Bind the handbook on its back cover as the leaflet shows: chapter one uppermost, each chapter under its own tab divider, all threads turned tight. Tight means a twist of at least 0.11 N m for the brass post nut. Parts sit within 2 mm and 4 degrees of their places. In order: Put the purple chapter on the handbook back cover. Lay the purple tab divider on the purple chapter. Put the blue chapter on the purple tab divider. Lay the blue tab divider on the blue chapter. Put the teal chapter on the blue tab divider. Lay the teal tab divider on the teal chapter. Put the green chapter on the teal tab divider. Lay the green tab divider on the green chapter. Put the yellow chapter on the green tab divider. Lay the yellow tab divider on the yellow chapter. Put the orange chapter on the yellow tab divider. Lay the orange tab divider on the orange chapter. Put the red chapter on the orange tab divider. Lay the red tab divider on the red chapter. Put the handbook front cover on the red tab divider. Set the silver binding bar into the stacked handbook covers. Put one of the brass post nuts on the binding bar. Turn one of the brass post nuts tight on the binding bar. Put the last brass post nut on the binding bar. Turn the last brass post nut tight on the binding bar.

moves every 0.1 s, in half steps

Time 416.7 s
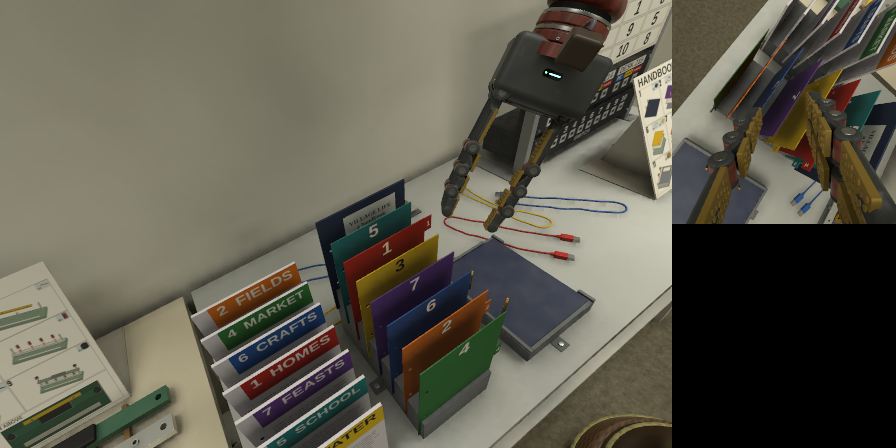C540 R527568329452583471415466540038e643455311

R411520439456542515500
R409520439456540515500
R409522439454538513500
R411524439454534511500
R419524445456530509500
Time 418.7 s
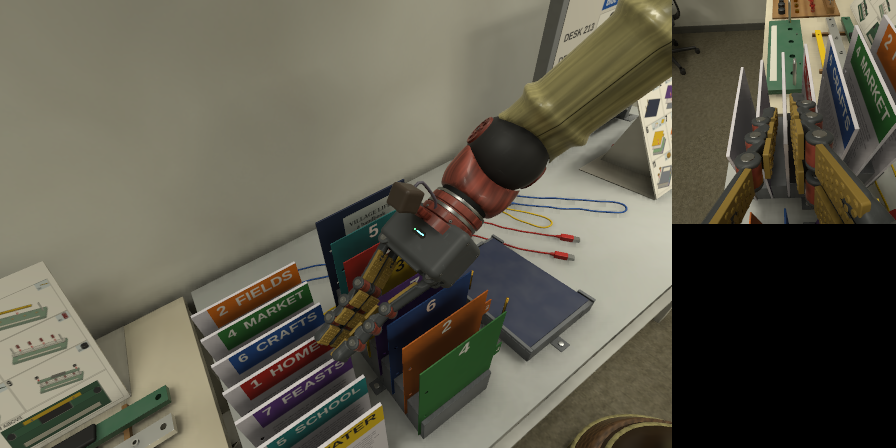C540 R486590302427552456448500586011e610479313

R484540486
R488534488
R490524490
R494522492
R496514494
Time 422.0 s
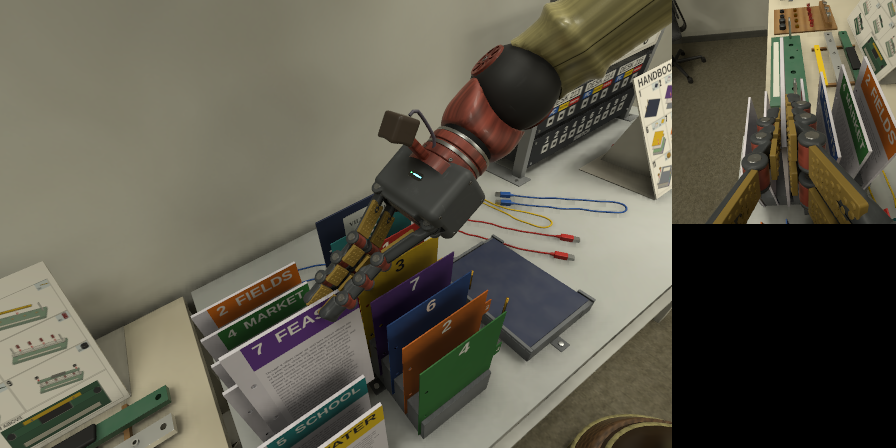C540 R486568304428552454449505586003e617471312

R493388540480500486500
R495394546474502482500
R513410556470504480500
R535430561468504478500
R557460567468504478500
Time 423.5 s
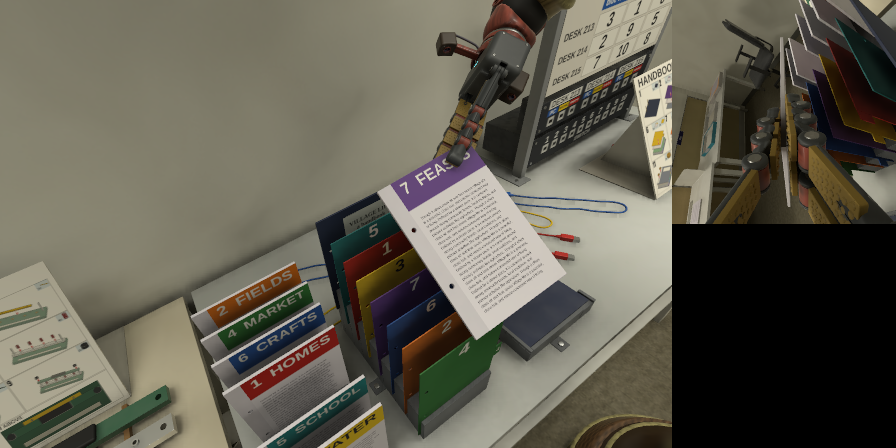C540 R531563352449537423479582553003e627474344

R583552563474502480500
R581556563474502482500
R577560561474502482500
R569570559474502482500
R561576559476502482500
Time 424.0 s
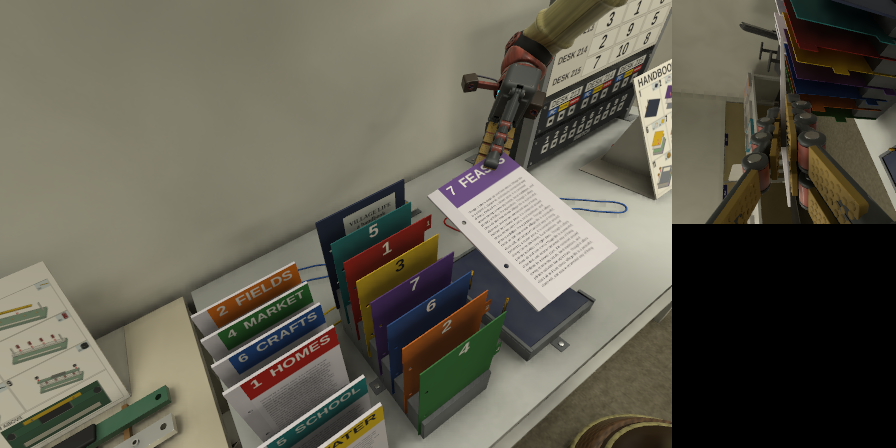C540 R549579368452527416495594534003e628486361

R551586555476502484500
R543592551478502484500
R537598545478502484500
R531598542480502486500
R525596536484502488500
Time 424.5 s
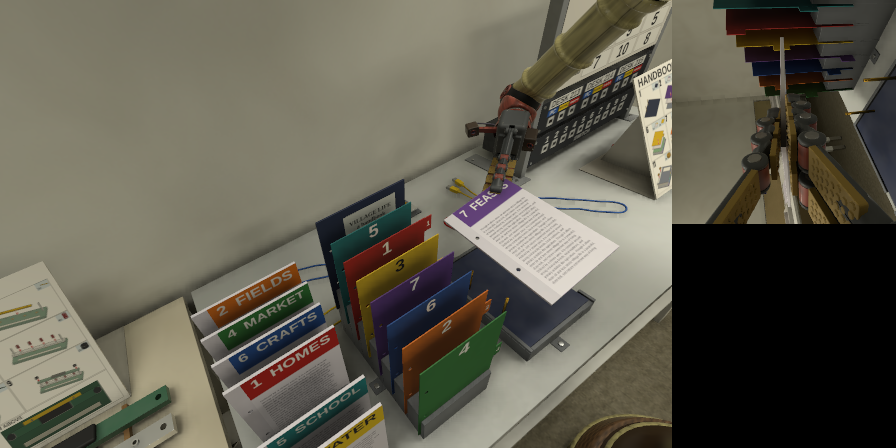C540 R558603381455517413508598515003e627510379

R518588530488504490500
R514574522490504494500
R510562514492502496500
R506550508
R504542504498500498500
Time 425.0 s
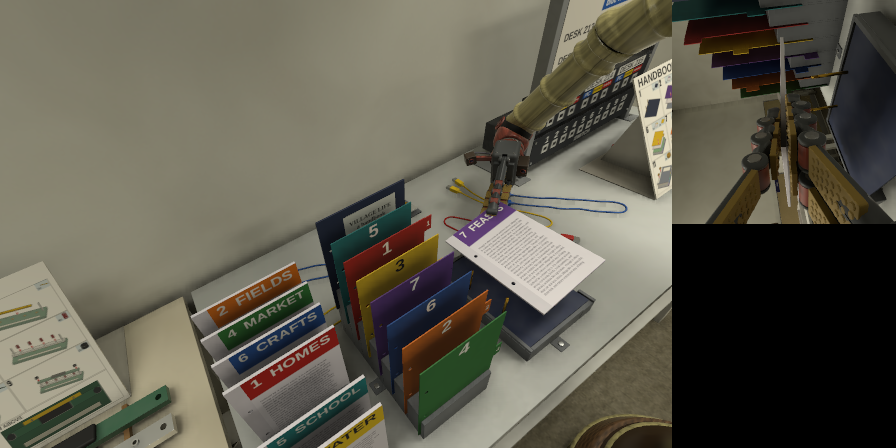C540 R561620385454513412512599509003e626529387

R504532502
R504526500
R502514498500502500500
hold
hold
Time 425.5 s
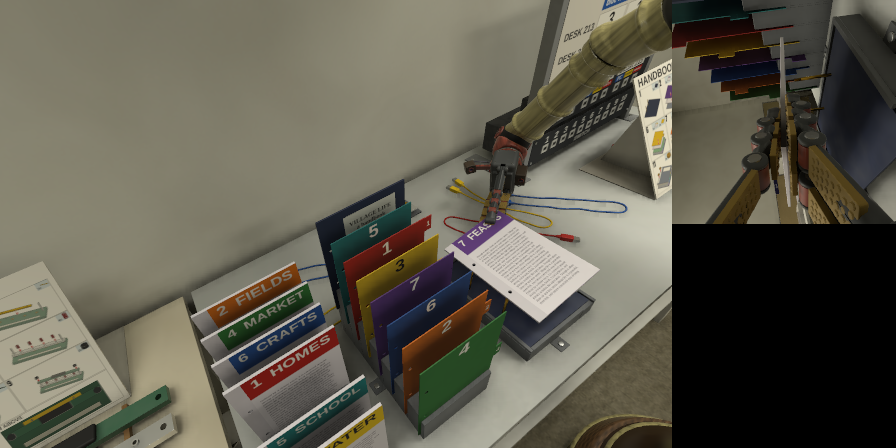C540 R561625386454514412513599508003e626534388

hold
hold
R502498498
R502502498498502500500
R502510498
R502518498
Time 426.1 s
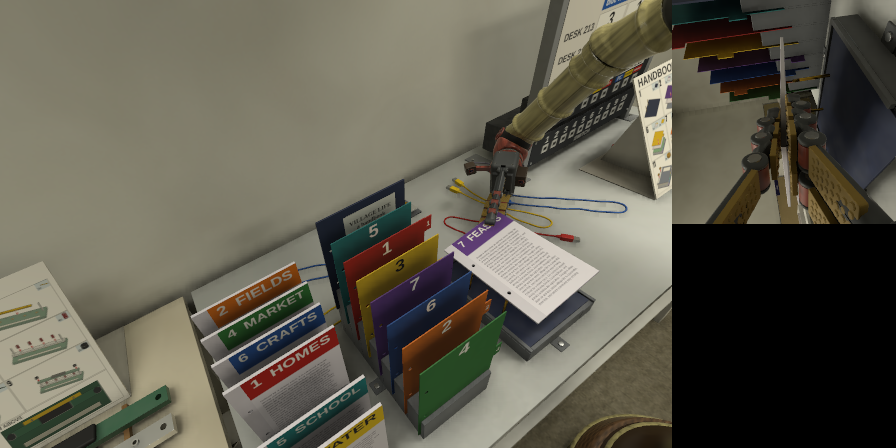C540 R561627385453513413513599508003e626535388

R502518498
R502514498
R502512500
R502512500
hold
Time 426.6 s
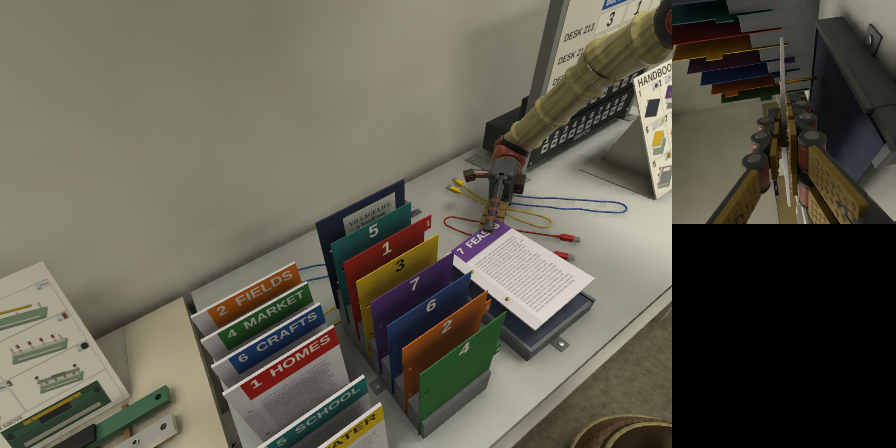C540 R561632385453513413513599508003e626540389

R502500498
hold
hold
hold
R504506500
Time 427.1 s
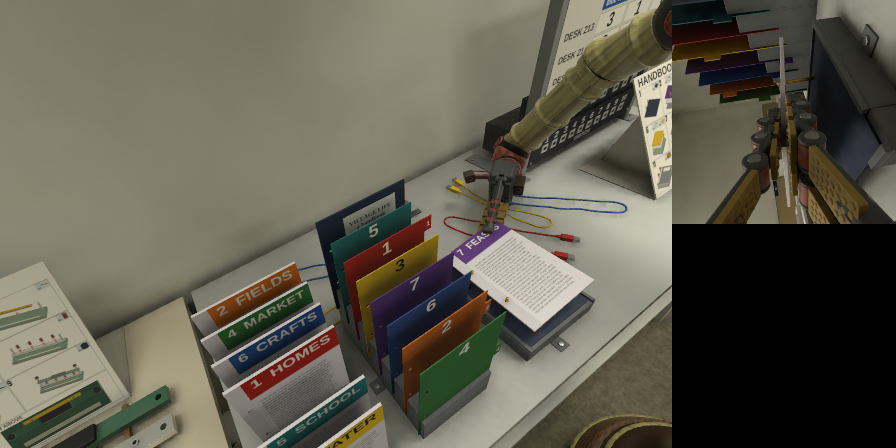C540 R561632385453513413513599508003e626540389

R504518500
R502526498
R502524498
R502522498
R502522498500500500510
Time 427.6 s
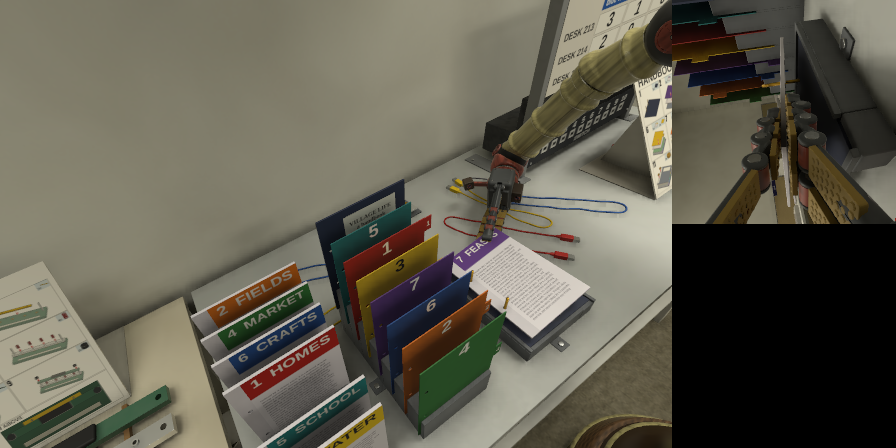C540 R561638385453513413513599508003e625545390

R502514498500500500506
hold
hold
hold
hold
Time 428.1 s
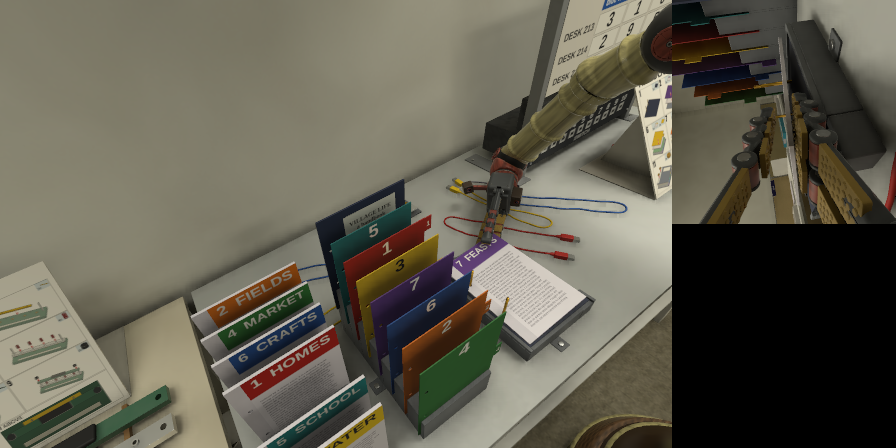C540 R561640385453513412513599508014e625548390

R502496500502500500500
R506494508510500496500
R512492518518500490500
R516490526526500486500
R518490530532500484500
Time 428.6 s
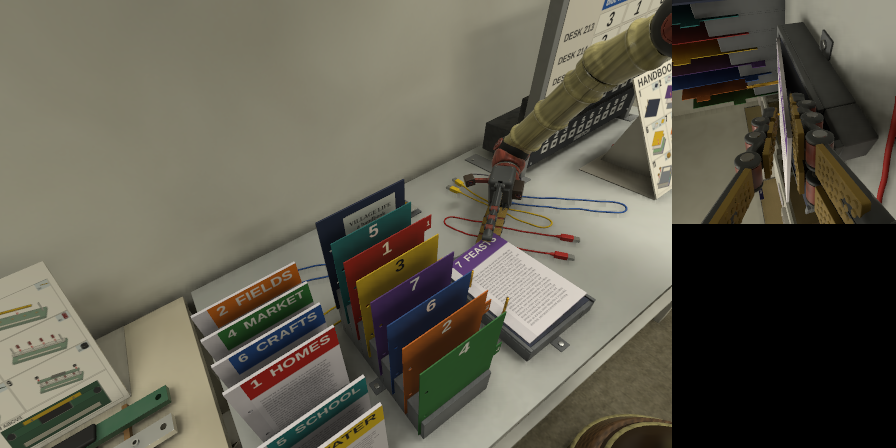C540 R562640388454525415519597518012e627540389

R518490532536500481500
R520490534536500481500
R520492532536500481500
R516486528536498483500
R506456508532496498500
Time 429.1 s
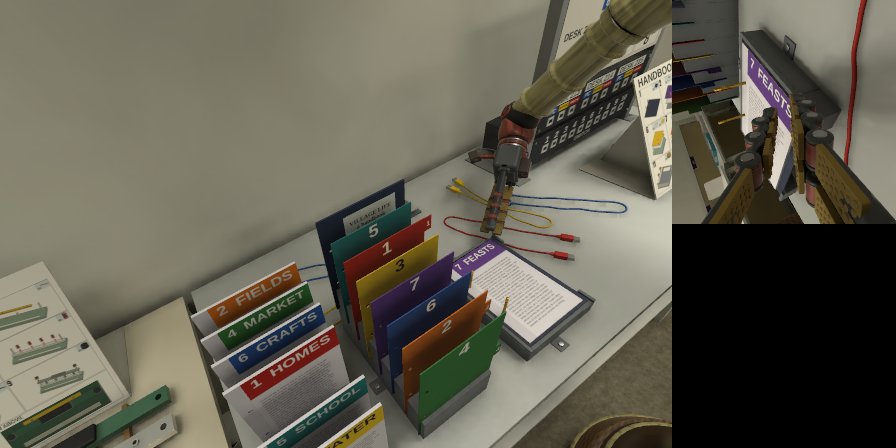C540 R567638397460556427533583545012e629521385

R494426484526490512500
R483418462524488524500
R477428450524486528500
R477442444522486528500
R475444446522486528500
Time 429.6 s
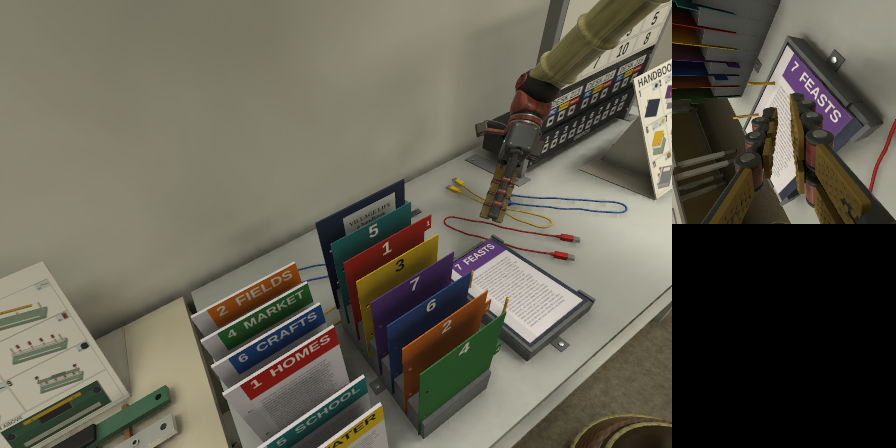C540 R563622388455564437513574566012e631499372

R475446446522486528500
R475446446524486528500
R475448444522486528500
R475448444522486530500
R475448446522486530500
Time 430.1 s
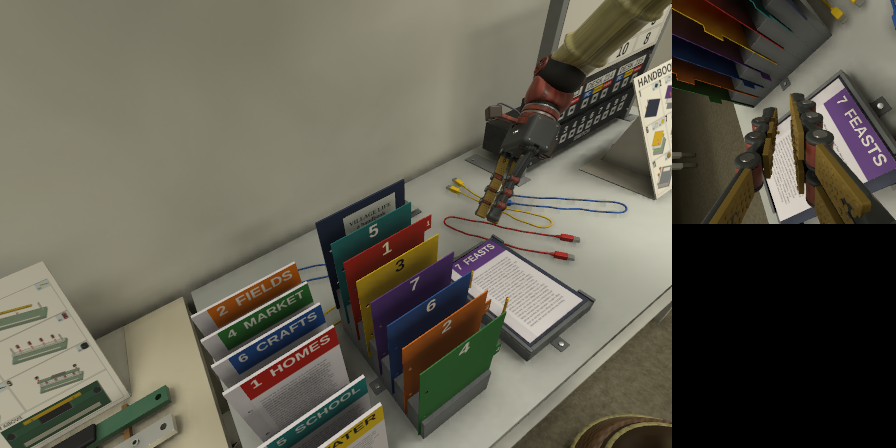C540 R555609374447564445488559580012e633484358

R475448446522486530500
R475448444522486528500
R475448442522486528500
R475450444524486530500
R473450444522486530500
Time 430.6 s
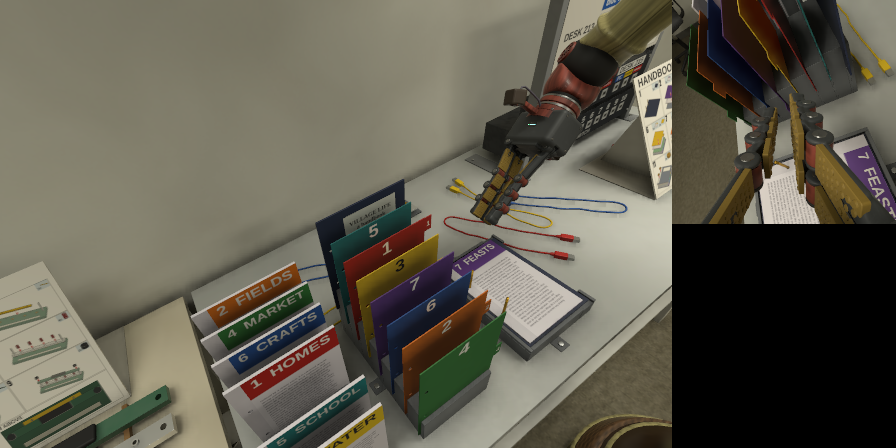C540 R548597360437561451466535587012e636474343

R471452442522486528500
R469452440522486528500
R463458437522486530500
R457466435522488528500
R447490441516492520500
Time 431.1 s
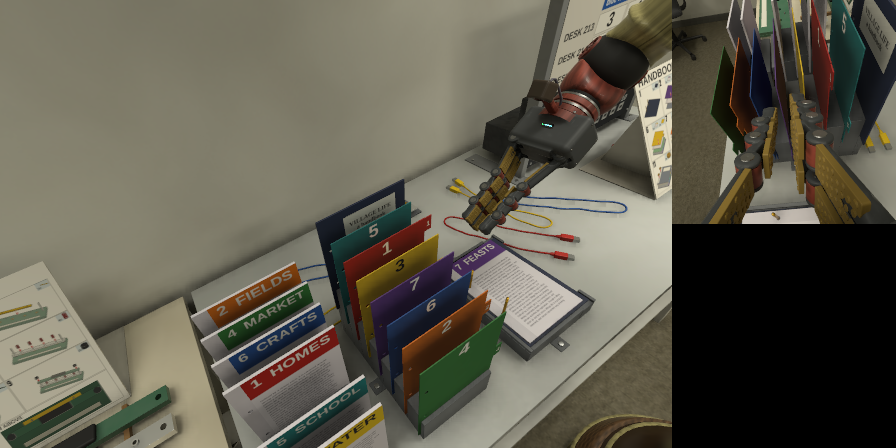C540 R539587345429554455450506587012e638469331

R443510449508494512500
R447526461502498506500
R456528471
R466524478
R474518480
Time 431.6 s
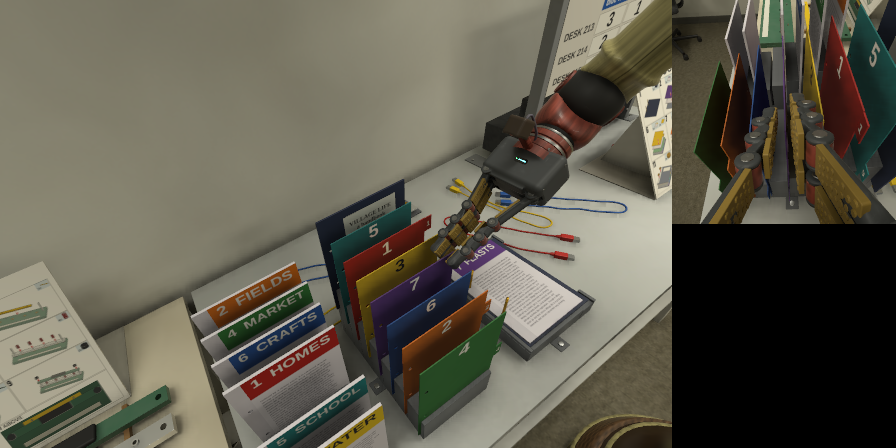C540 R525593335427552456448500585012e629474329

R480514484
R484510488
R492506494
hold
hold
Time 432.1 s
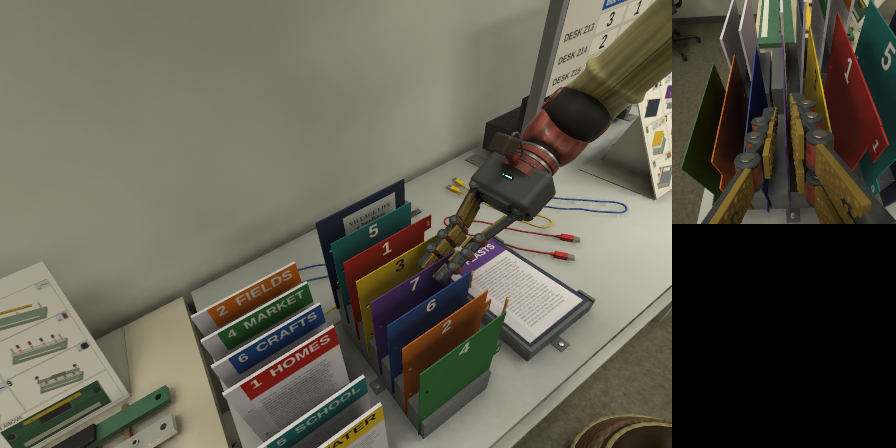C540 R521596332427552456448500586012e626476328

hold
hold
R502496498500500500488
hold
hold
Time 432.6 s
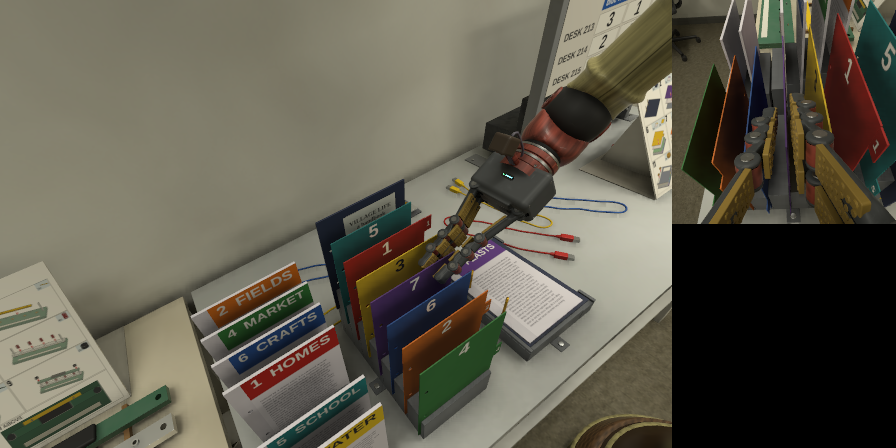C540 R521596332427552456448500586012e626476328

hold
hold
hold
R506494500
R514480506
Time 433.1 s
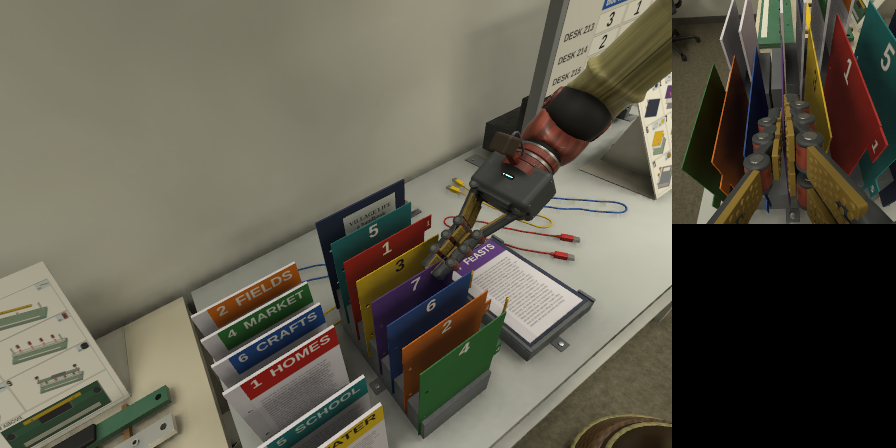C540 R521595332427552456448500586001e626476328

R524464512
R536446519
R546436523
R552424529
R561418535
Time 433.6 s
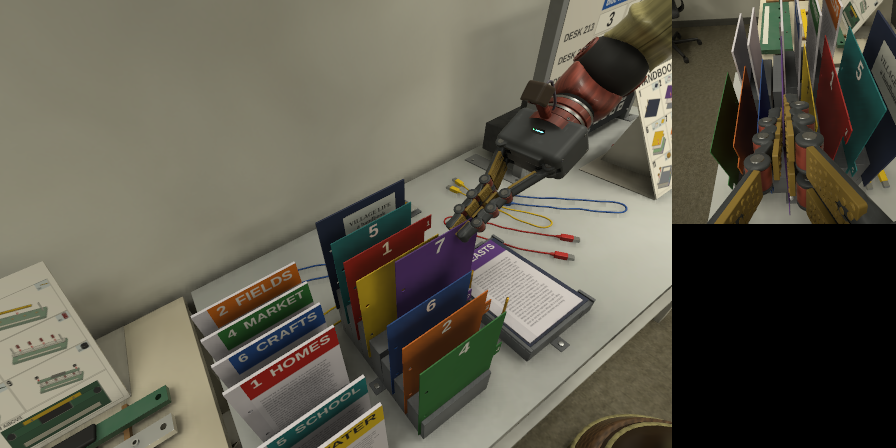C540 R531581338426551456449500586000e637468326

R571434549494498496500
R579460563490500492500
R581490575484500488500
R577508579480500486500
R569522573474502482500
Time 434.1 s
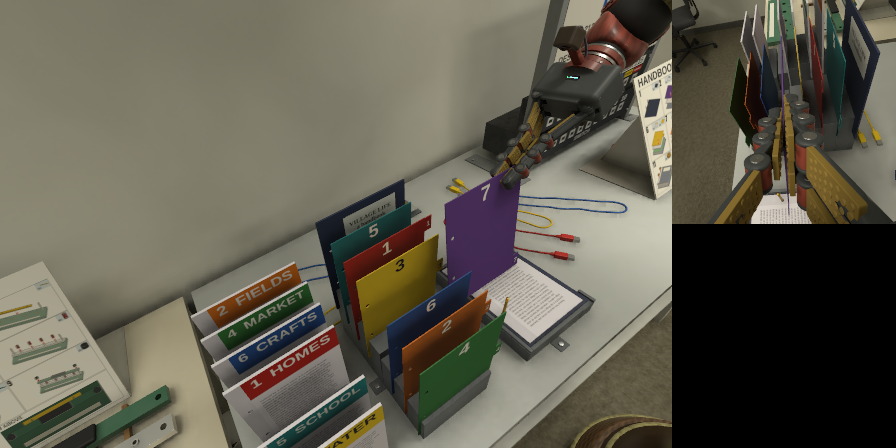C540 R551575355430552450450514585000e646464331

R557530565470504478500
R543532551468502478500
R529536540468502478500
R518538532470502476500
R512538528470504476500
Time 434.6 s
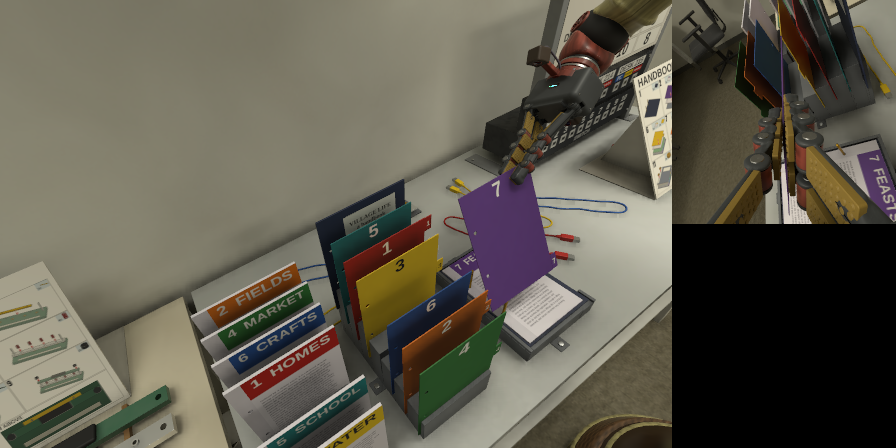C540 R559585367439549438458547578000e642473348

R510536524470504478500
R510536524468504478500
R508534524468504478500
R506536522468504478500
R504536520470504478500
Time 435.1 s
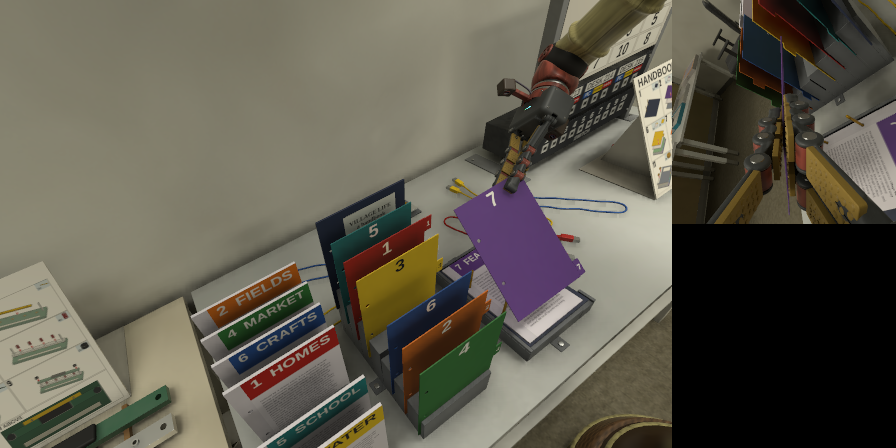C540 R560595373446541426472574562000e636486363

R504536520470502478500
R504536520470504478500
R504536520468504478500
R506538520468504478500
R506540520468504478500
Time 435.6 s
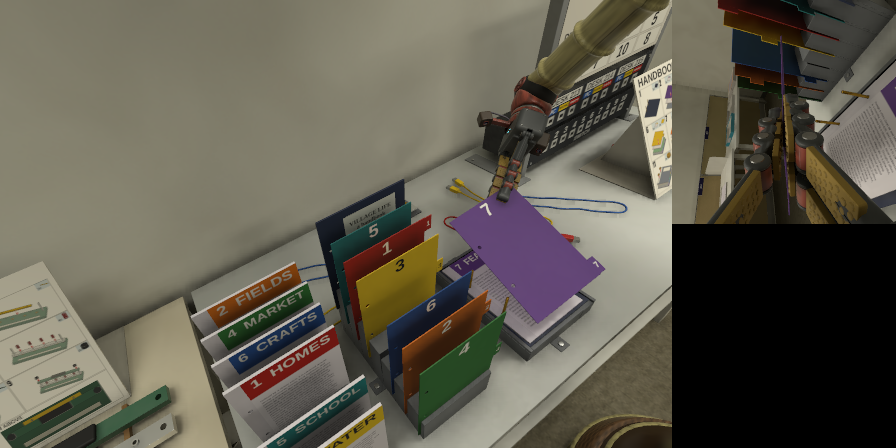C540 R561605379452529417490592539000e630503375

R504540520470504478500
R502542520470504478500
R502542518472504480500
R502542514476504482500
R502540512480502486500
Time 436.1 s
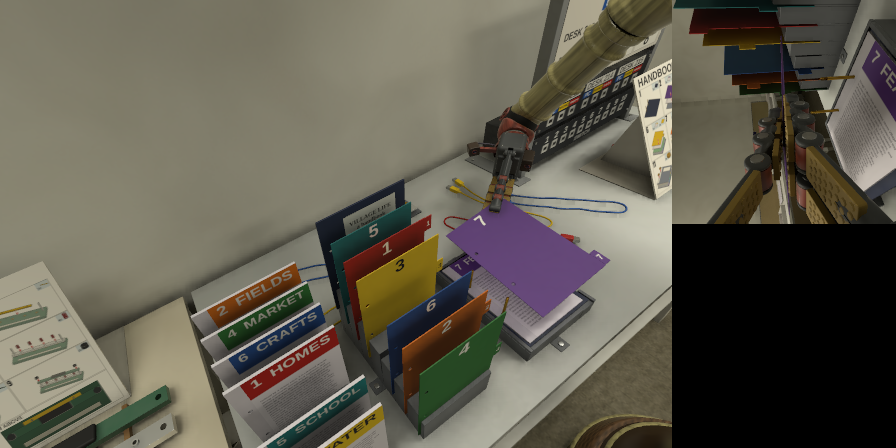C540 R561616384454517413507599515000e627522384

R504542508484502488500
R504540506488502492500
R502534504494502496500
R502530502498502498500
R502524498
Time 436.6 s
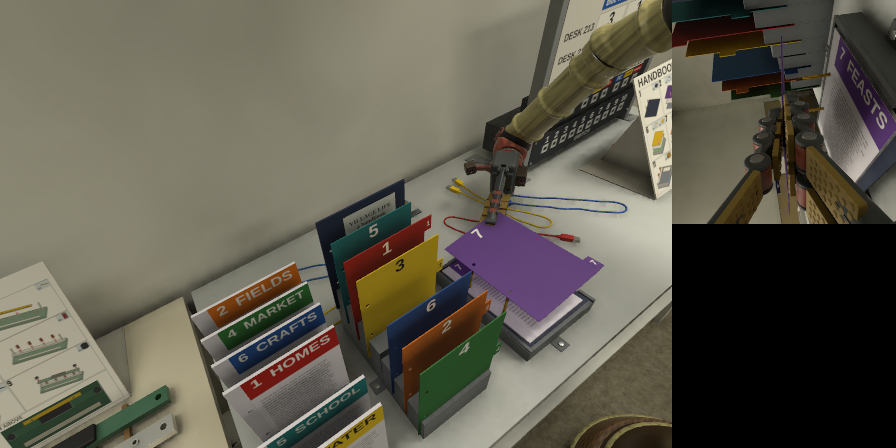C540 R561626385454513412513599507000e626535388

R502512498500500500500
hold
hold
hold
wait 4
R502500500
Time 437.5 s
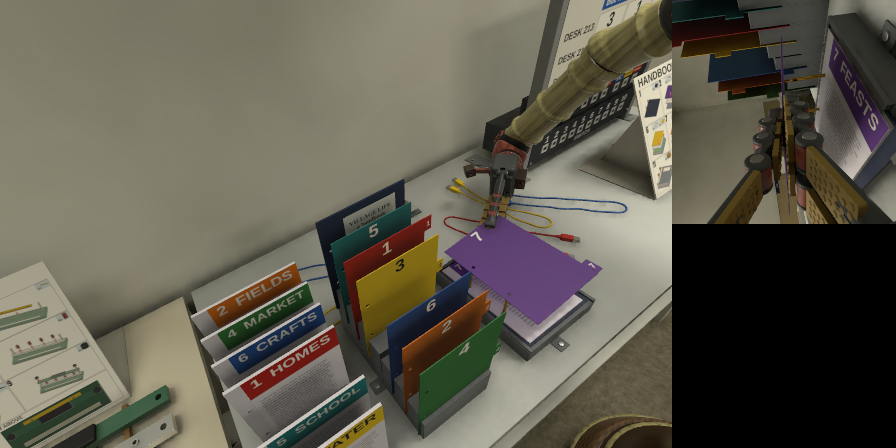C540 R561627385454513412513599508000e626536388

R502502500
R504506500
R502508500
R502510498
R502512498
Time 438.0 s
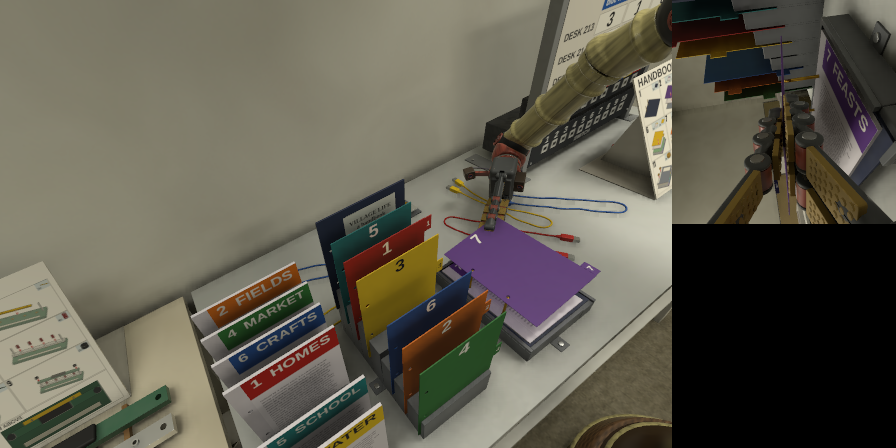C540 R561630385454513412513599508000e626539388

R502514498
R502512500
R502506500
hold
hold
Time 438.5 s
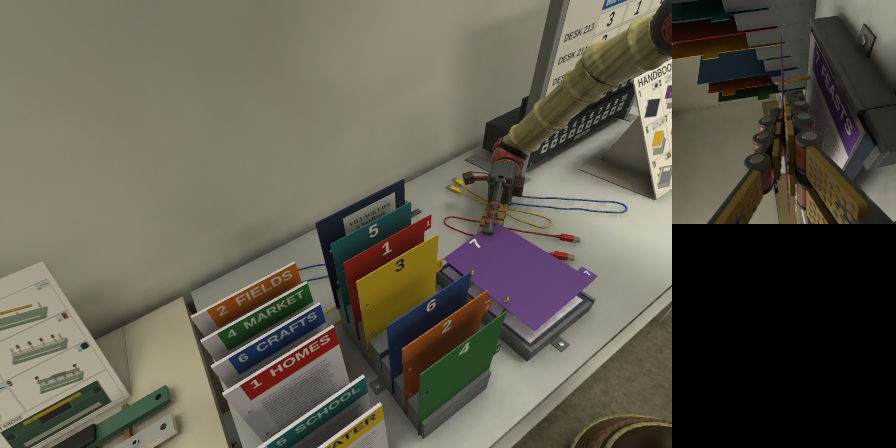C540 R561633385454513412513599508000e626542389

hold
R502510498
R502524498
R502534498
R502530500500502500510
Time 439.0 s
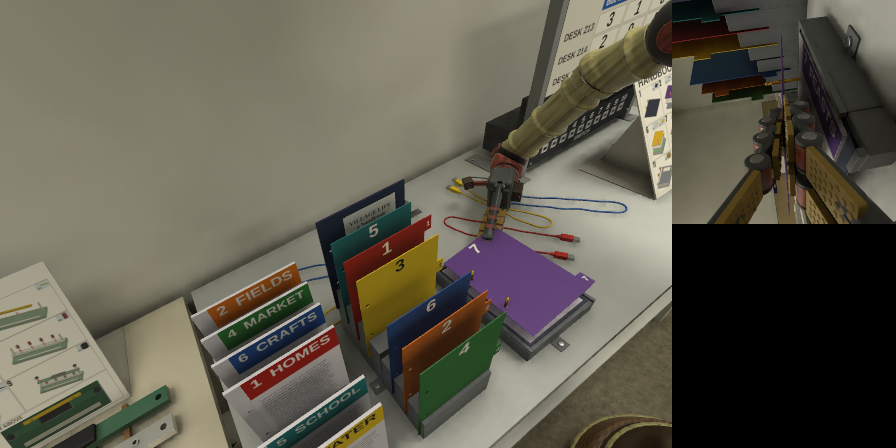C540 R561637385454512412513599507000e625546389

R504518498500502500506
hold
hold
hold
hold
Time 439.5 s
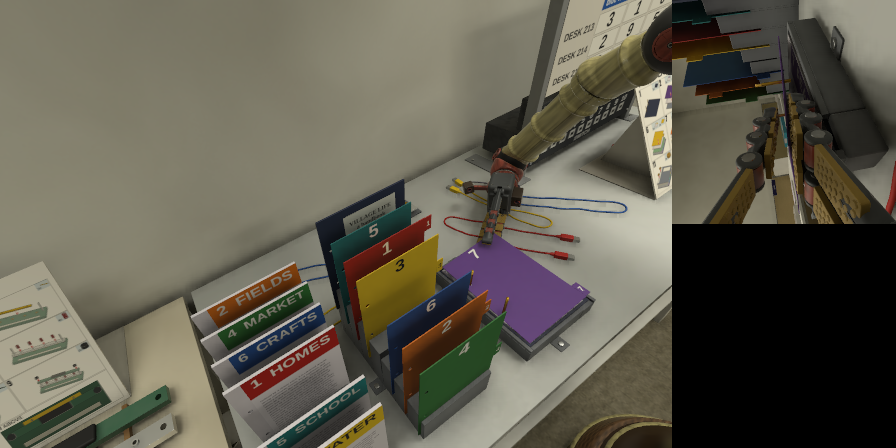C540 R561640385453512412513599507012e625548389

R502498500502500500500
R506496508510500496500
R510492518518500490500
R516488528528500486500
R518492530534500482500
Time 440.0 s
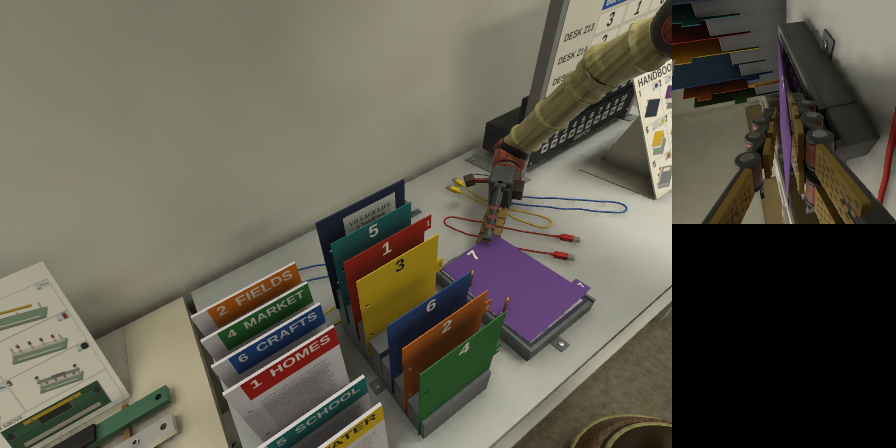C540 R563640388454525414519597518012e627540389

R520490534536500481500
R518490534536498481500
R518490534538498481500
R514482530536498481500
R502448510528498494500
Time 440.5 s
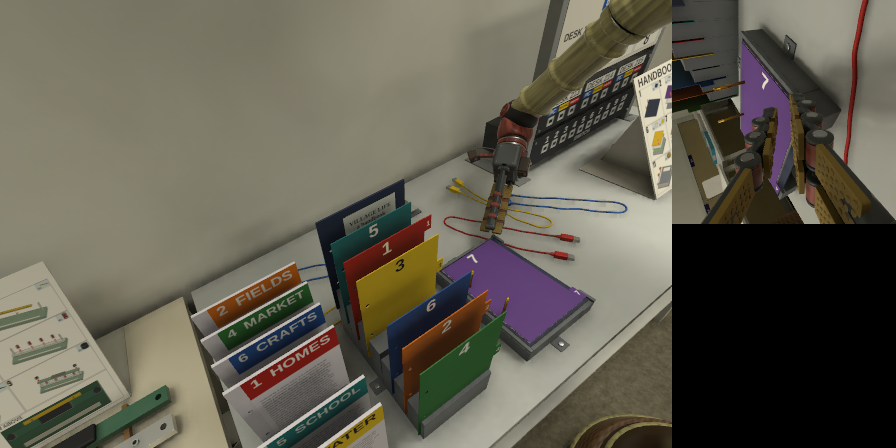C540 R567638397461556427533583546012e629521385

R484412488520494508500
R468396466518490518500
R459400451518488522500
R451406441520488524500
R447410441520488524500
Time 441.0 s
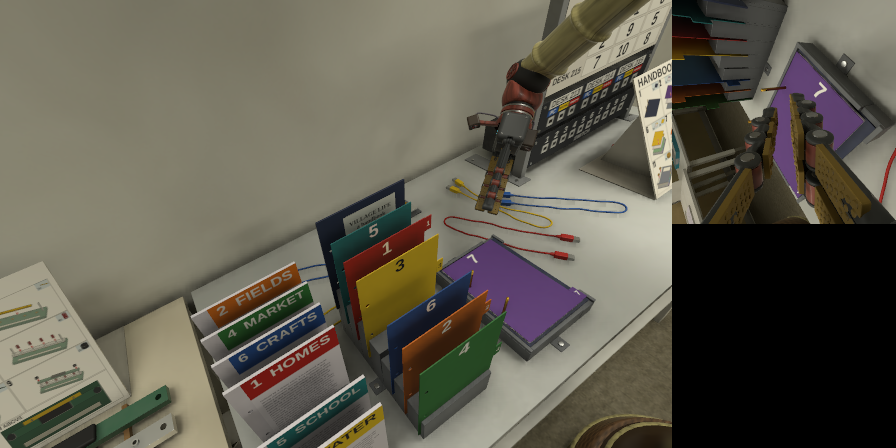C540 R559615389458563435518576562012e629497370

R447414437520488524500
R447416435518488526500
R447416435520488526500
R445418437520488526500
R443420433520488526500
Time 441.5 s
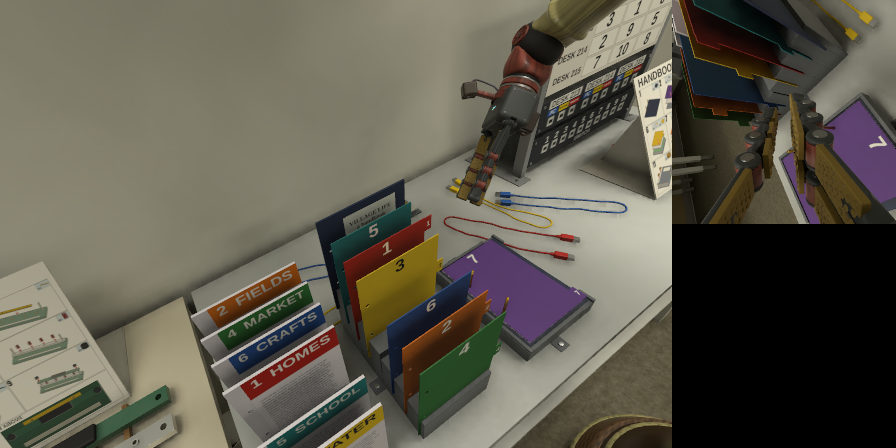C540 R544595373450565443496564577012e630480352

R443422433518488526500
R441426431520488528500
R437430431520488528500
R431438429520488528500
R425448427520488526500
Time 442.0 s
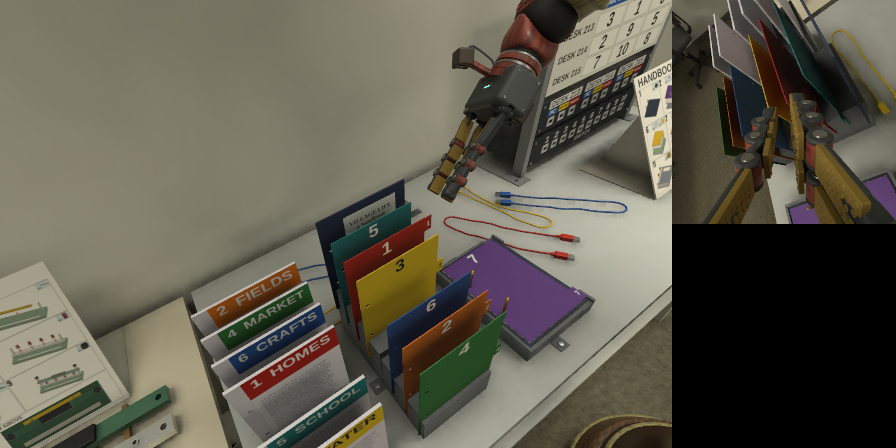C540 R527578355441563449474546585012e631470335

R419460427520488526500
R415470427520488526500
R415480427520488526500
R415488427518488526500
R413494427518490526500
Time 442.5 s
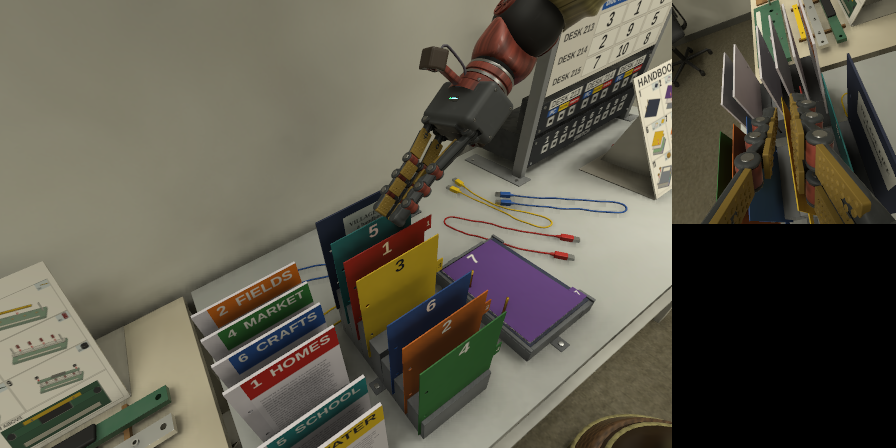C540 R505571336434558453457522588012e625469325

R411500427518490524500
R411510427518492522500
R415522433516492520500
R429540445510494516500
R443554459506498510500
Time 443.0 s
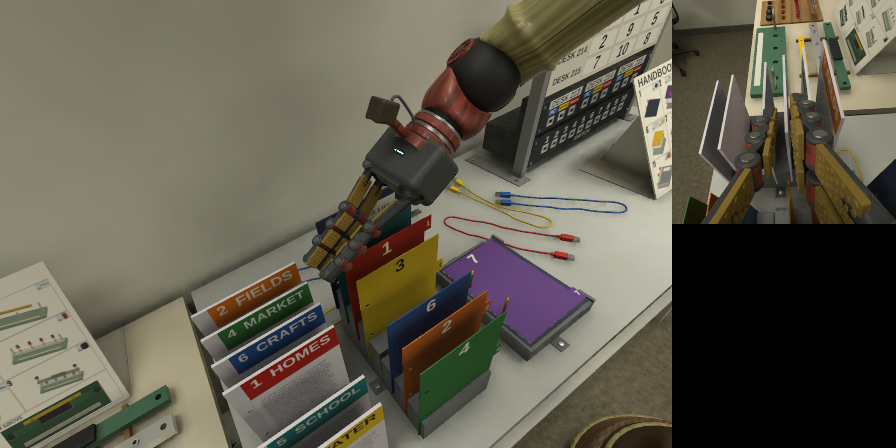C540 R483576319428553455448502585012e613477319

R462558473502500506500
R472552482
R482546488
R486536490
R490528490
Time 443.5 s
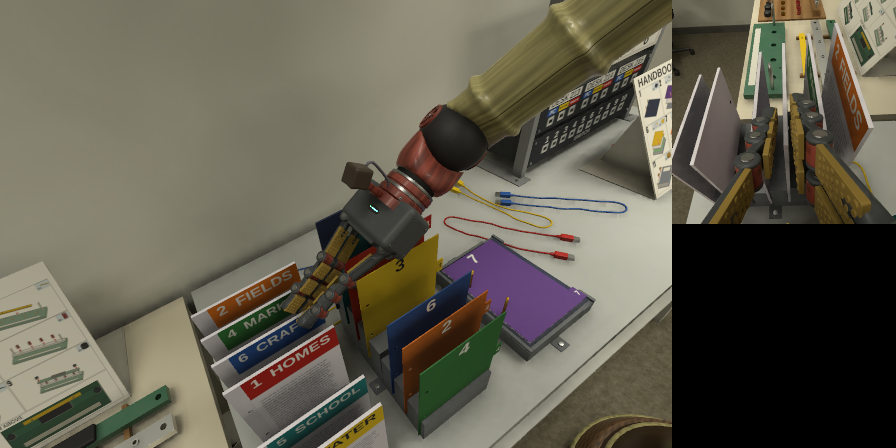C540 R475589314427552455448500585012e604487319

R492522492
R496514496
hold
R504496500
hold
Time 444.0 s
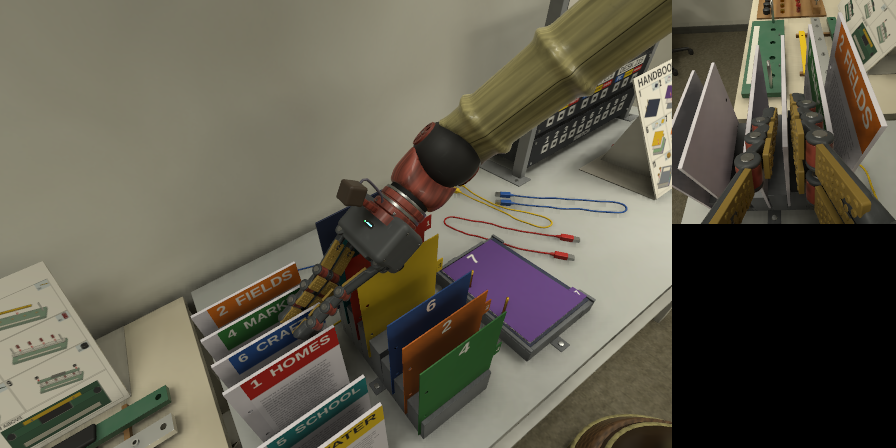C540 R473593313427552455448500585012e602489319

hold
hold
R502496500500500500488
hold
hold
hold
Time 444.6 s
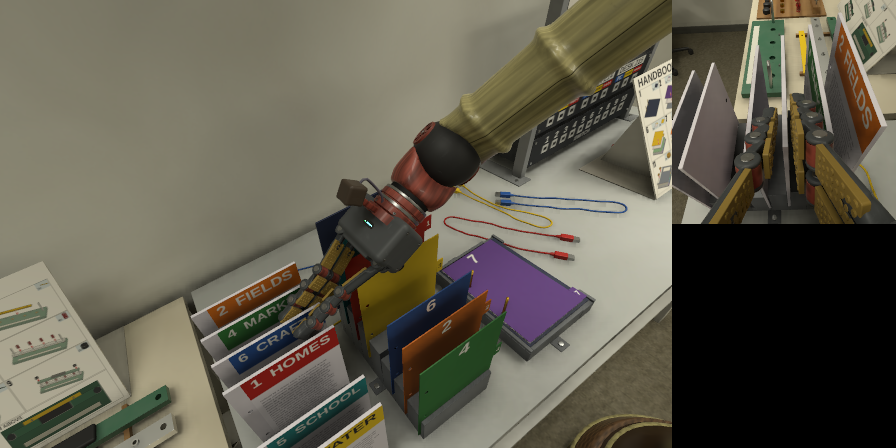C540 R473593313427552456448500585010e602489319

hold
hold
hold
hold
R504492500
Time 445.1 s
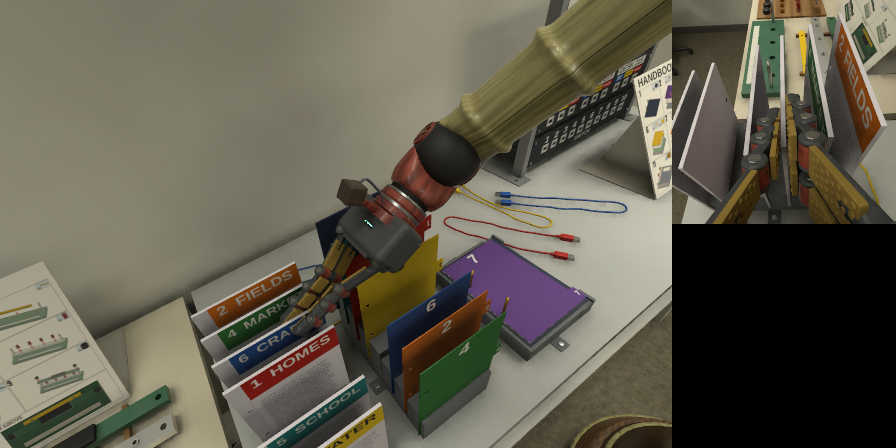C540 R473593313427552456448500585003e602489319

R508476502
R512456504
R518430508
R520414510
R520398514498500500500
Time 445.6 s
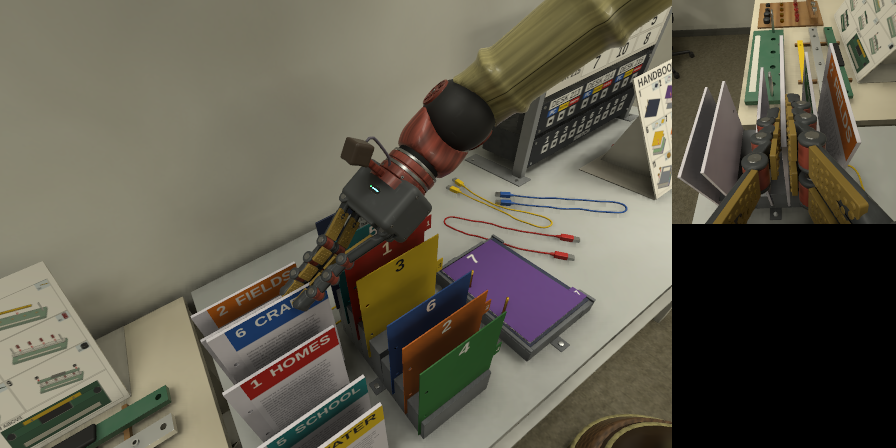C540 R476579315427552456448500586003e608482318

R516390516496500498500
R508384522490500494500
R500384528486500490500
R499386536480502486500
R505392544476502484500
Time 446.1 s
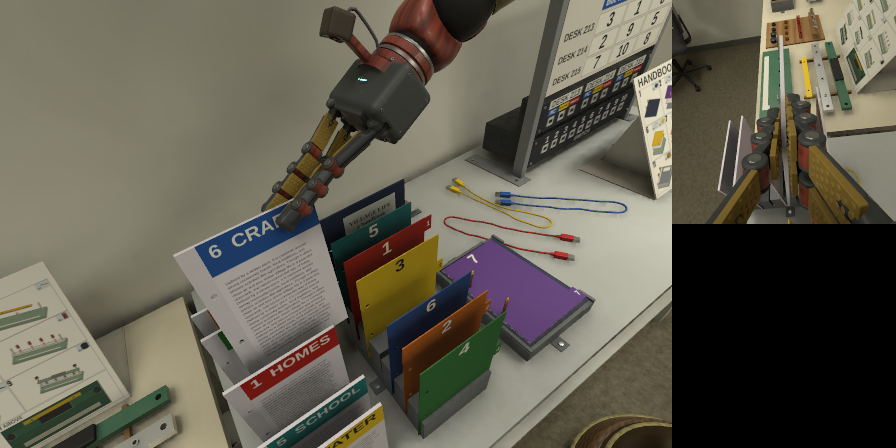C540 R477551321431552451450514585003e615472319

R527410556472502480500
R551434565468502478500
R571468569468504478500
R585498567468504478500
R591518561468502478500
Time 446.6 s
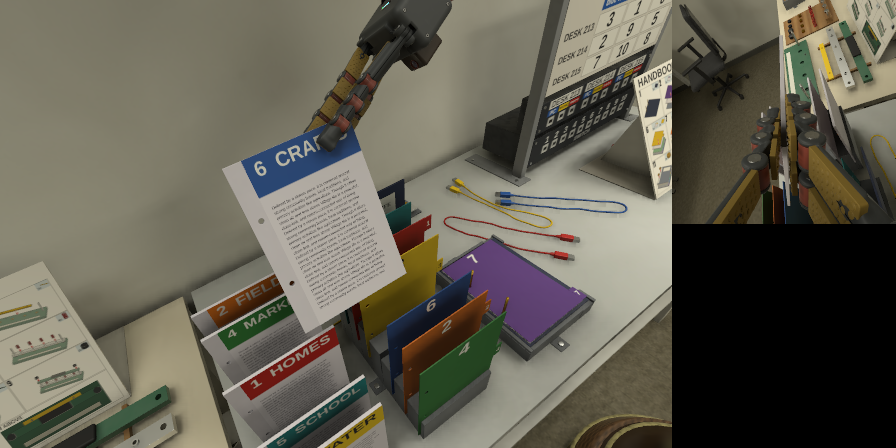C540 R492542338439550439458545579003e620470328

R595530559468502478500
R595540557468502478500
R595544555470502478500
R593546555470500480500
R593548553472502480500
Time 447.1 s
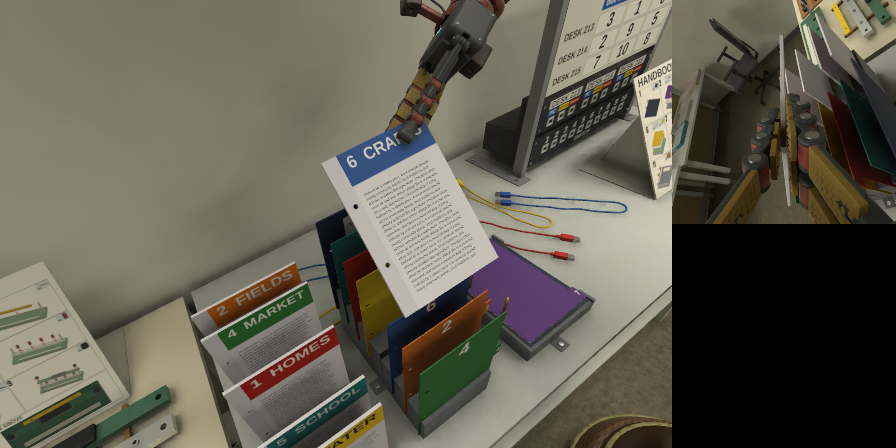C540 R515552352446543428470571564003e624473340

R593552553472502480500
R591554551472502480500
R591558551472502480500
R587562549472502480500
R583566549472502480500
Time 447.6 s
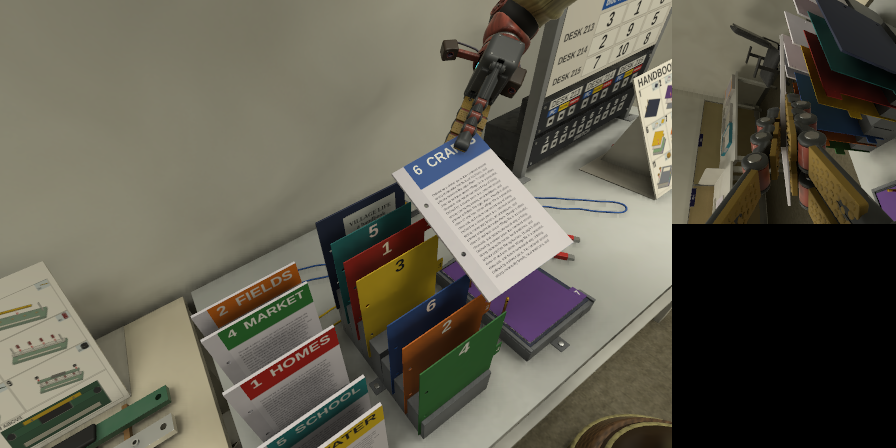C540 R537567365450533420485588546003e627481354

R579572547472500480500
R571578545474502482500
R563586543476502484500
R555594539476502484500
R549600535478502484500
